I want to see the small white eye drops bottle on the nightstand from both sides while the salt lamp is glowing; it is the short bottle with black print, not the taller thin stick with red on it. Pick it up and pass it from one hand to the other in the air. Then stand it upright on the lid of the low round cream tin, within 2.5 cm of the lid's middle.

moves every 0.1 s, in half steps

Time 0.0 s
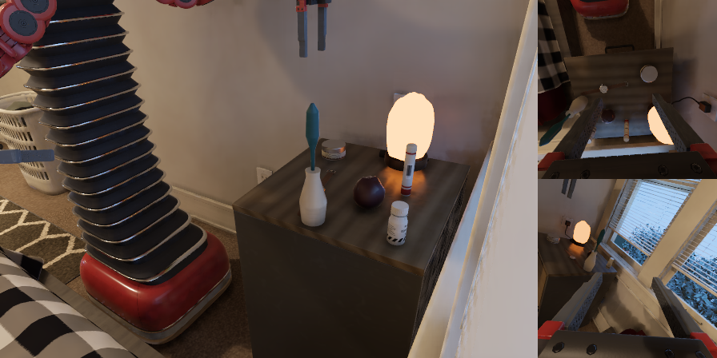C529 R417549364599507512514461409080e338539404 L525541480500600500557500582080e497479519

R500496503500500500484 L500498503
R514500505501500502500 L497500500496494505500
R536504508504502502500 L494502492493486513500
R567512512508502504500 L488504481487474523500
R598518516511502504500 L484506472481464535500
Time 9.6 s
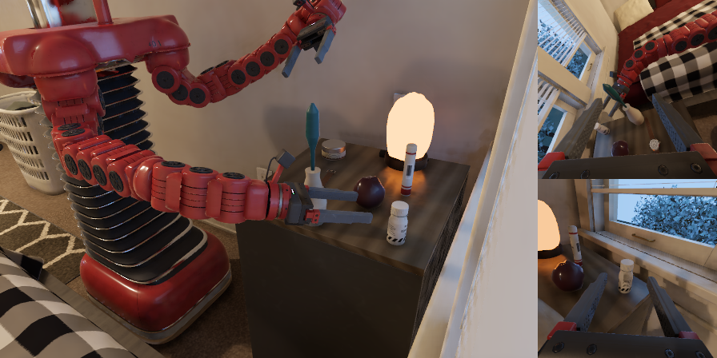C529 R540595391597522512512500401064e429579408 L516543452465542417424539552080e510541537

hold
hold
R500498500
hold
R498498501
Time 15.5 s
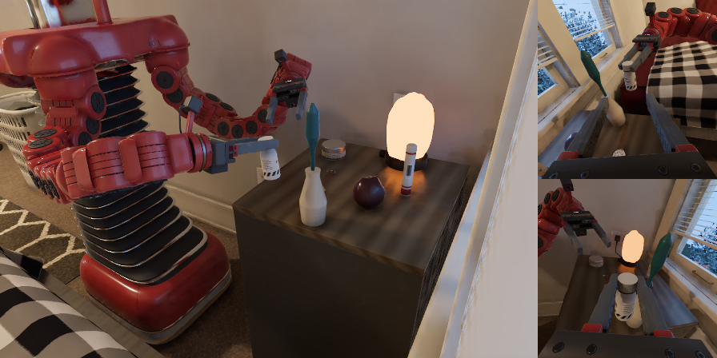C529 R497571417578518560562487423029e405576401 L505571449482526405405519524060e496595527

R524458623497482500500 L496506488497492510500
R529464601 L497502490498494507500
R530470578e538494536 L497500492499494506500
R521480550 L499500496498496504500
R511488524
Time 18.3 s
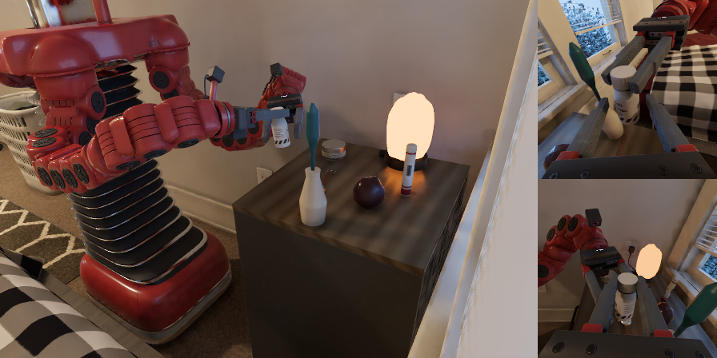C529 R503563440572519567569486429029e413573410 L502576433487526404403514517060e489598515

L498496501500500500460
L498496501500500500460
L498498501500500500460
L498498501500500500460
L498498501500500500460
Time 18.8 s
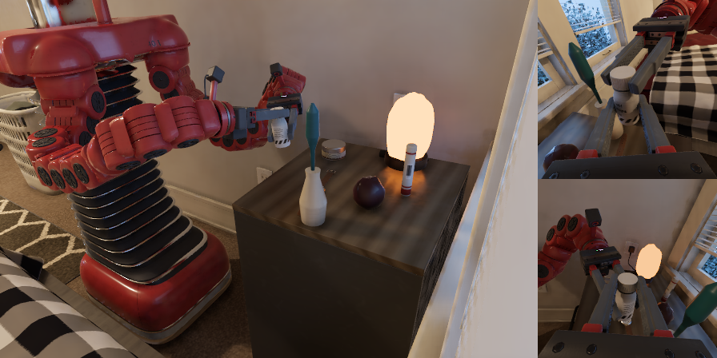C529 R503563440572519567569486429029e413573410 L502576433487526404402514517033e489598515

L498498501500500500490
L498496501500500500490
L498498501500500500490
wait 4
R500496503500500500531
hold
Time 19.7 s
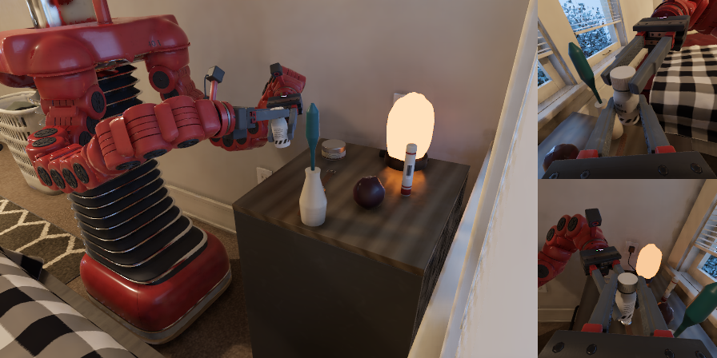C529 R503563440572519567569486429029e413573410 L502576433487526404402514517033e489598515

hold
hold
R498498501
L500496503
R490496493
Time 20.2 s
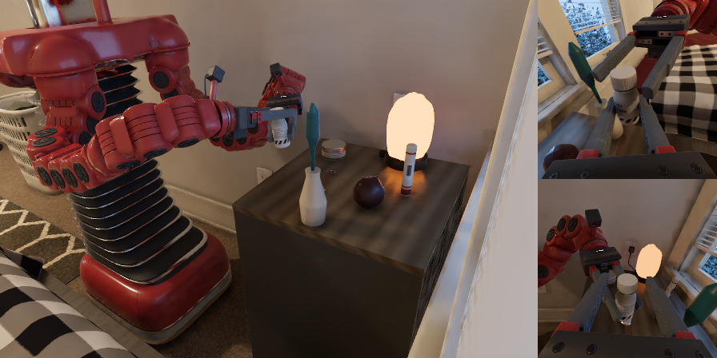C529 R503563440572519567569486429060e413573410 L502576433487526404402514517033e489598515

R473492478
R453486458
R433480443
R430480445 L506498511
R438480465 L519502531
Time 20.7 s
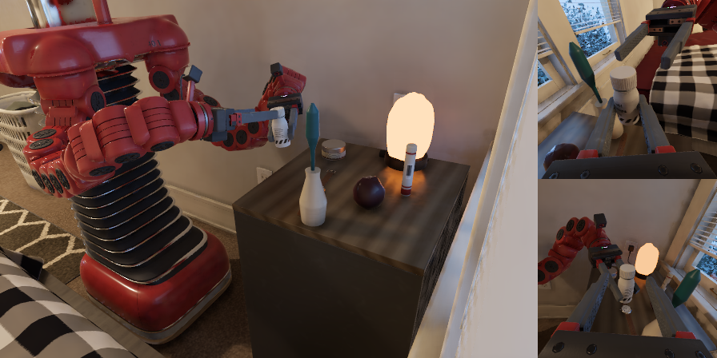C529 R493561431572519567569486429060e407573405 L503576434487526404402514517033e489598515

R458486484 L537508558500498500500
L553512583498494501500
R490496503 L567516600500488503500
L573520608500484503500
L576522613501478504500
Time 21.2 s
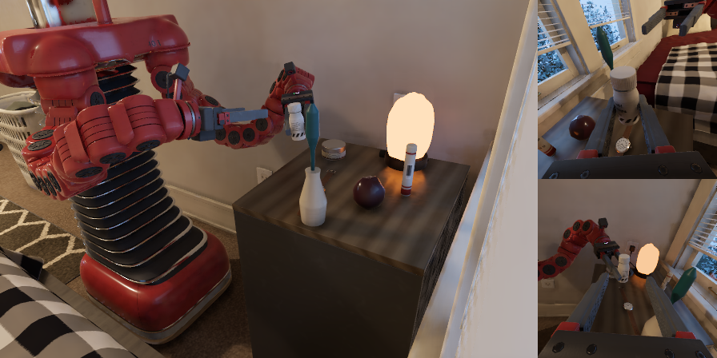C529 R490559430572519567569486429060e404574404 L512578448492526404402513512033e494601528

L579524613502472506500e517528588
L580526610500464507500e509534581
L579528606500458507500e498536570
L574528600500456507500
L568528592502454509500
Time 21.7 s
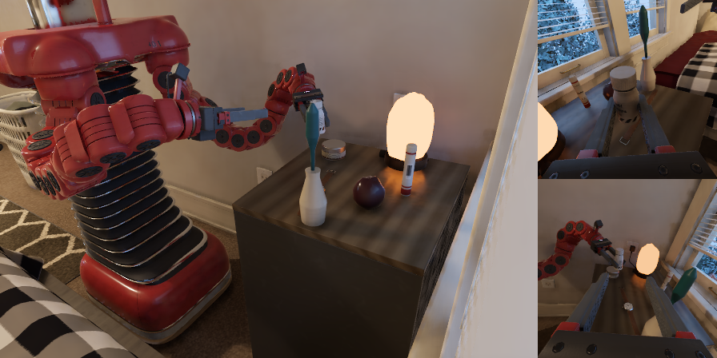C529 R490559430572519567570486429060e404574403 L530585472517526405401508485033e494608543

L562530584502454509500
L558528576502452509500
L552532568502454509500
L547532562502454509500
L540532552500458507500
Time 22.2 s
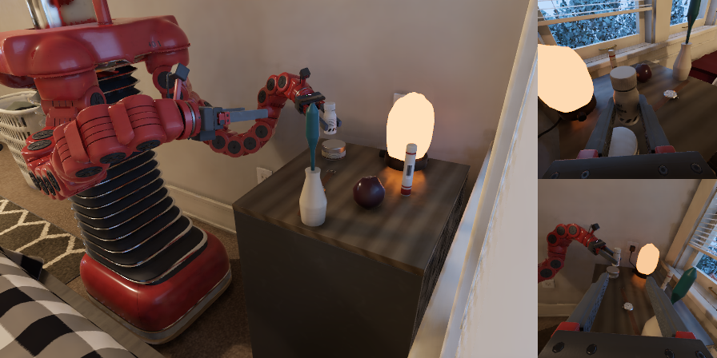C529 R490559430572519567570486429060e404574403 L540591486544529415411503455033e489614549

L533532543499464506500e473530508
L523530533499472506500e476530508
L515534523501480504500
L508526514501486502500
hold
